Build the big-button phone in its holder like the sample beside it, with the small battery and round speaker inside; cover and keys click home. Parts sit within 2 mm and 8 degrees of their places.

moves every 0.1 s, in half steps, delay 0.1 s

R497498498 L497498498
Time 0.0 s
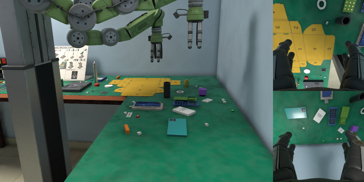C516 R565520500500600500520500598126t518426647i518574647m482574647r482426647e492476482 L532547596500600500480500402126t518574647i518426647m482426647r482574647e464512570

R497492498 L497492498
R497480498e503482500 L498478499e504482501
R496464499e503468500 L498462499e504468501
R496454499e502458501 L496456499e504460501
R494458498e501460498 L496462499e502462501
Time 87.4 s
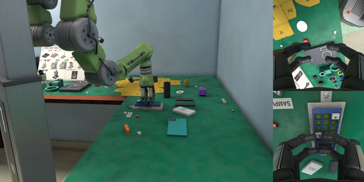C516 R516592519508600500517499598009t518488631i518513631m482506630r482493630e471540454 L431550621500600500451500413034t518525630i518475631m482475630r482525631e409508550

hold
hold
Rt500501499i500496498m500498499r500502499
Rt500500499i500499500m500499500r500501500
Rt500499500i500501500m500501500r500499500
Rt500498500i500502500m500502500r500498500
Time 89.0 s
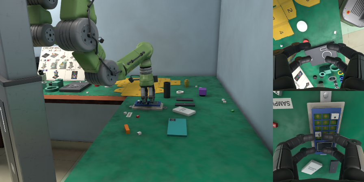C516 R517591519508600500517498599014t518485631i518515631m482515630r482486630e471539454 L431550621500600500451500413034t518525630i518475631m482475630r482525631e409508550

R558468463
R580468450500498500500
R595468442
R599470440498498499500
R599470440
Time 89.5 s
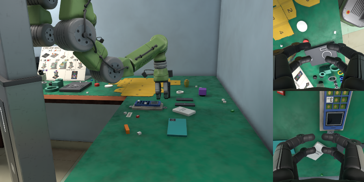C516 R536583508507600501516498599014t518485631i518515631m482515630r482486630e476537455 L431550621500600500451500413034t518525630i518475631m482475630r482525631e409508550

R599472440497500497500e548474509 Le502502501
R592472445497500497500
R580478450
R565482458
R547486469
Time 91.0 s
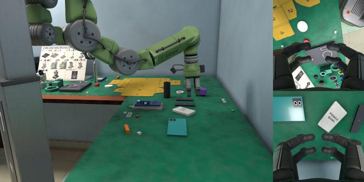C516 R563576490508600499516500599014t518485631i518515631m482515630r482486630e490529457 L432550622500600500450500414034t518525630i518475631m482475630r482525631e408508551

B487545471
B485552467
B483557463
B483561460
B482563458
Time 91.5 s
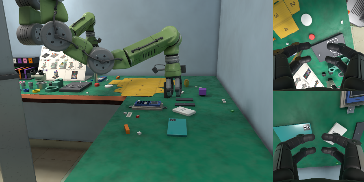C516 R541575488508600498528500596014t518485631i518515631m482515630r482486630e468529464 L427550635500600500440500420034t518525630i518475631m482475630r482525631e397508566

B482564458
B482562460
B484558462
R501500498 B485553465
B487546469
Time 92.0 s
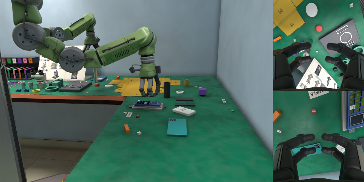C516 R516575490508600496542500591014t518485631i518515631m482515630r482486630e440529476 L424550652500600500429500430034t518525630i518475631m482475630r482525631e384508588

B488538475
L500496494 B491529481
B494519488
hold
hold
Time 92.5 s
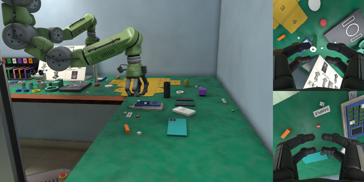C516 R503575492508600496548500588014t518485631i518515631m482515630r482486630e425529484 L423550660500600500424500435034t518525630i518475631m482475630r482525631e379508601

hold
hold
hold
hold
hold
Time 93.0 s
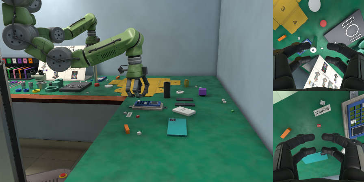C516 R504575491507600496548500588014t518485631i518515631m482515630r482486630e424529484 L424550660500600500424500435034t518525630i518475631m482475630r482525631e379508601

hold
hold
hold
R501528496t500499500i500501500m500501500r500498500
R504558495500502500500
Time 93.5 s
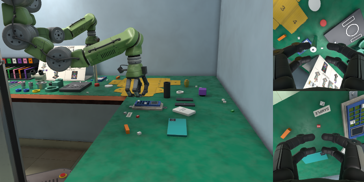C516 R504576491508600496548500588014t518485631i518515631m482515630r482486630e424529485 L424550660500600500424500435034t518525630i518475631m482475630r482525631e378508601

R507578494m500501500
R508578495501502498500
R506568496501502498500
R504550495
R501534496
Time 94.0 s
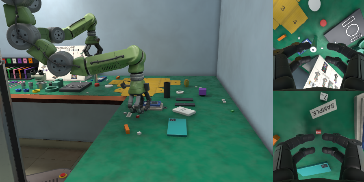C516 R506595490507600496550500587015t518484631i518516631m482516630r482484630e425534484 L424550660500600500424500435034t518525630i518475631m482475630r482525631e378508601

R498524499
R498512499
hold
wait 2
Rt500505500i500495500m500495500r500505500
hold
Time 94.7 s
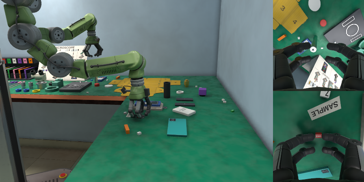C516 R506599490508600496550500587015t518484631i518516631m482516630r482484630e425535484 L424550660500600500424500435034t518525630i518475631m482475630r482525631e378508601

Rt500505500i500495500m500495500r500505500
Rt500499500i500500499m500495500r500505500
Ri500500499m500495500r500505500
Rm500495500r500505500
Rm500498500r500502500
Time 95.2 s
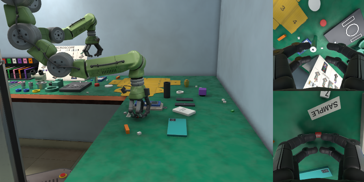C516 R506599490508600496550500587010t518487631i518513631m482508631r482491631e425535484 L424550660500600500424500435034t518525630i518475631m482475630r482525631e378508601

Rt500503498i500496498m500498498r500502498
Rt500504498i500494498m500496497r500504497
hold
R498494499t500504499i500494498m500496498r500504498
R498488499i500494497
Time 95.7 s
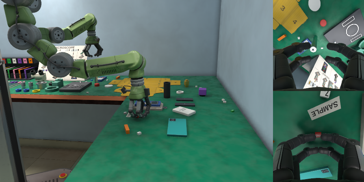C516 R506599490508600496550500587009t518487630i518512631m482506630r482493630e425535484 L424550660500600500424500435034t518525630i518475631m482475630r482525631e378508601

R499476504498490499500t500504498
R499464508498470499500
R501462515500448500500
R502466522500426500500
R504474525499414502500
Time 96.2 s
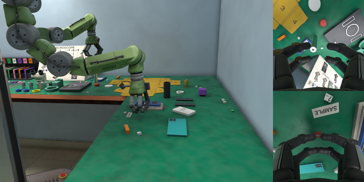C516 R506592492509600497531500595009t518488631i518512631m482506630r482494630e424534484 L424550660500600500424500435034t518525630i518475631m482475630r482525631e378508601

R504480525499410502500
R504484525502410501500
R502488524502410501500
R502490524500410500500
R504490525500410500500
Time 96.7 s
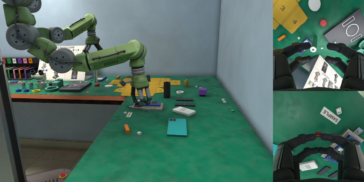C516 R507587499507600504453500588009t518488631i518512631m482506630r482494630e426531485 L424550660500600500424500435034t518525630i518475631m482475630r482525631e378508601

R504490525500410500500
R503492527500410500500
R503494527500410500500
R504496525500410500500
R504496525500410500500
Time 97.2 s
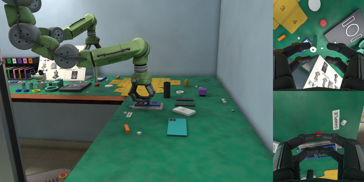C516 R508586506502600508403500525009t518488631i518512631m482506630r482494630e431527488 L424550660500600500424500435034t518525630i518475631m482475630r482525631e378508601

R504496525500410500500
R503498527500410500500
R503500527501410498500e524472515 Le502502501
R503502527503410499500
R504504525502410501500
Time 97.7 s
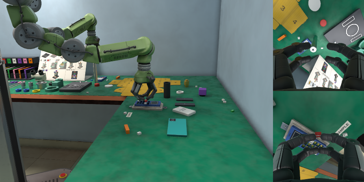C516 R510585513495600507416500446009t518488631i518512631m482506630r482494630e437521491 L424550660500600500424500435034t518525630i518475631m482475630r482525631e378508601

R502508524500416500500
R502508522500424500500
R503510516500440500500
R502514511501456498500
R500512506501474498500
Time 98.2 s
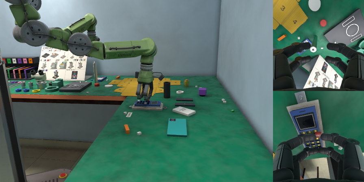C516 R511588520491600502472499404009t518488631i518512631m482506630r482494630e443516496 L424550660500600500424500435034t518525630i518475631m482475630r482525631e378509601

R497504501
R496500499500498500500
hold
hold
R499504497502500501500
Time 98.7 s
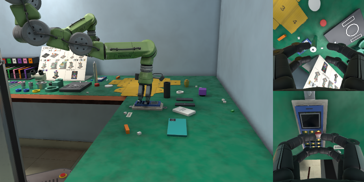C516 R511589521491600501483499401009t518488631i518512631m482506630r482494630e443516497 L424550660500600500424500435034t518525630i518475631m482475630r482525631e378508601

R497508497
R497508497502498501500
R496506499
R498508499
R498510499
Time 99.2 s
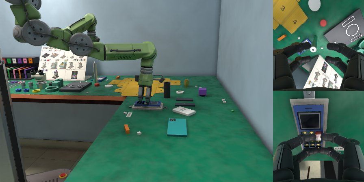C516 R510592520491600502484501401009t518488631i518512631m482506630r482494630e443516496 L424550660500600500424500435034t518525630i518475631m482475630r482525631e378508601

hold
hold
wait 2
Rt500502499i500497498m500498499r500502499
Rt500499500i500499500m500499500r500501500
Ri500501500m500501500r500499500
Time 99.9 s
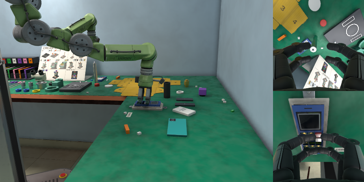C516 R510593520491600502484501401009t518488631i518512631m482506630r482493630e443517497 L424550660500600500424500435034t518525630i518475631m482475630r482525631e378508601

Rt500498500i500502500m500502500r500498500
Rt500497500i500504500m500504500r500496500
Rt500498500i500503500m500507500r500494500
Ri500501500
Rr500496501
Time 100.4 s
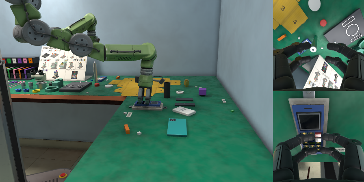C516 R510593520491600502484501401015t518485631i518515631m482512630r482488630e443517497 L424550660500600500424500435034t518525630i518475631m482475630r482525631e378508601

R499494497t500501500
R499486497
R500478489500512500500r500499500
R501474473500530500500
R503474452500550500500
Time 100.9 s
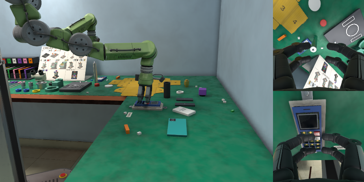C516 R511590519491600503478501402014t518485631i518515631m482514630r482485631e443516496 L424550660500600500424500435034t518525630i518475631m482475630r482525631e378508601

R505480434500568500500
R507486424500578500500
R506488421500582500500
R503490422500582500500
R501494422500582500500
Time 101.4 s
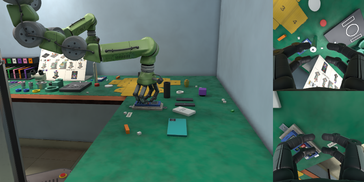C516 R513585501495600508423501436014t518486631i518515631m482514630r482485631e440519488 L424550660500600500424500435034t518525630i518475631m482475630r482525631e378508601

R499494423499582502500
R496496424499582502500
R494496423500582500500
R492498423498582499500
R490498424497582501500
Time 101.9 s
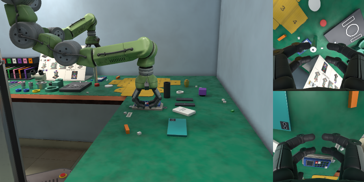C516 R512584481501600510400501506014t518486631i518515631m482514630r482485631e435523479 L424550660500600500424500435034t518525630i518475631m482475630r482525631e378508601

R490500424499582502500
R490500424500582500500
R487502425500582500500
R483502430500578500500
R484504439499568502500
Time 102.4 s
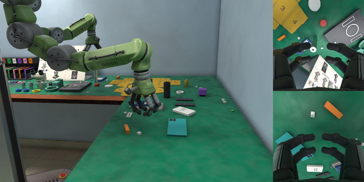C516 R510585461507600507431500573014t518486631i518515631m482514630r482485631e431527473 L424550660500600500424500435034t518525630i518475631m482475630r482525631e379508601

R486506450497554501500
R490508462498540499500
R493508478500526500500
hold
R499498497
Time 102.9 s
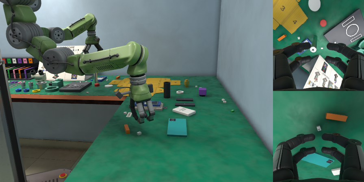C516 R508586451508600504465500594014t518486631i518515631m482514630r482485631e428529470 L424550660500600500424500435034t518525630i518475631m482475630r482525631e379508601

R498498499
hold
R498502499500510500500t500498500i500501500m500502501r500499500
R497506497500528500500
R496512494500548500500
R496516494500564500500m500501500
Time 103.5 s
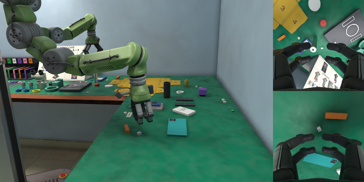C516 R507587450508600502477500597016t518484631i518516631m482516631r482484631e428529470 L424550660500600500424500435034t518525630i518475631m482475630r482525631e379508601

R496518492500572500500
R496518492500574500500
R496518492498576499500
R495518490498576499500
R495518492501572498500
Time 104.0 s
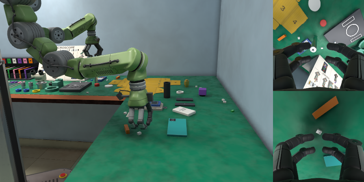C516 R507593448508600496542500591017t518484631i518516631m482516631r482484631e428532471 L424550660500600500424500435034t518525630i518475631m482475630r482525631e379508601

R496514492501564498500
R498510495500550500500
R498508495500538500500
R497510497500524500500
R499516497
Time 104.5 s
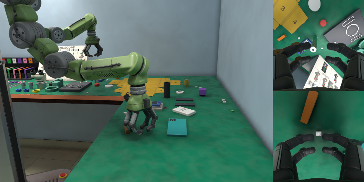C516 R506596446505600493579500561017t518484631i518516631m482516631r482484631e428533471 L424550660500600500424500435034t518525630i518475631m482475630r482525631e379508601

R498516499500502500500
hold
hold
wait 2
Rt500503500i500497500m500497500r500503500
Rt500506500i500495500m500495500r500505500
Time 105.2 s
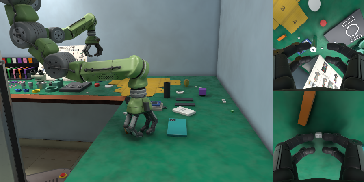C516 R506599446505600493581500559016t518484631i518516631m482516631r482484631e429534471 L424550660500600500424500435034t518525630i518475631m482475630r482525631e379508601

Ri500495500m500495500r500505500
Rt500504500i500494500m500495500r500505500
Rt500499500i500499500m500495500r500505500
Ri500500499m500495500r500505500
Rt500499499m500495500r500505500
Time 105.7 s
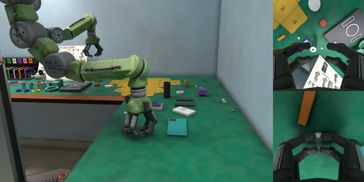C516 R506599446505600493581500559009t518488631i518512632m482509631r482492631e429534471 L424550660500600500424500435034t518525630i518475631m482475630r482525631e379508601

Rt500503498i500496498m500498498r500502498
Rt500505497i500493497m500496496r500504496
Rt500504498
Rt500505498i500493497
R497492501
R499482504
R503462514501496498500
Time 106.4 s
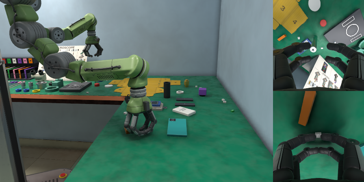C516 R506598446505600493581500559009t518488631i518512631m482506629r482494629e428534471 L424550660500600500424500435034t518525630i518475631m482475630r482525631e379508601

R510446531500490500500
R521442565500482500500
R527448595500474500500
R526460614500468500500
R522470619500466500500
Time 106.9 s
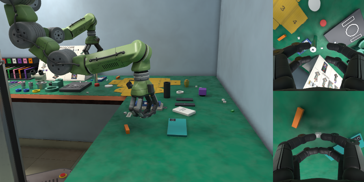C516 R511585462507600493571500571009t518488631i518513631m482506629r482494629e430531475 L424550660500600500424500435034t518525630i518475631m482475630r482525631e379509601

R515480623500466500500
R508486624502464501500
R499492623502464501500
R493496623502464501500
R482504623502466501500
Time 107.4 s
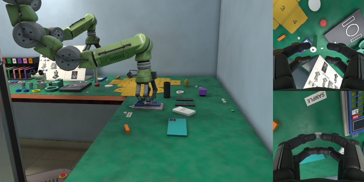C516 R514581495508600495544501590009t518488631i518513631m482506629r482494629e433529485 L424550660500600500424500435034t518525630i518475631m482475630r482525631e378509601

R477512620503466499500
R475520604503470499500
R475524585501476498500
R481528557500484500500
R488528534502490501500
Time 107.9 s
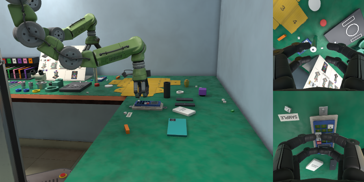C516 R508586523509600497519501598009t518488631i518513631m482506629r482494629e431530495 L424550660500600500424500435034t518525630i518475631m482475630r482525631e378509601

R493520512
hold
R499498497
hold
hold
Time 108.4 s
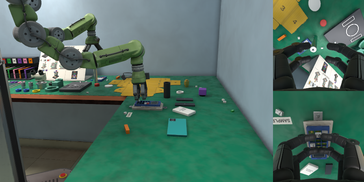C516 R507589526509600498517500599009t518488631i518513631m482506629r482494629e430531497 L424550660500600500424500435034t518525630i518475631m482475630r482525631e378508601

R499504497500498500500
R499508497
R499508497
R499506497
R499506497500500500500
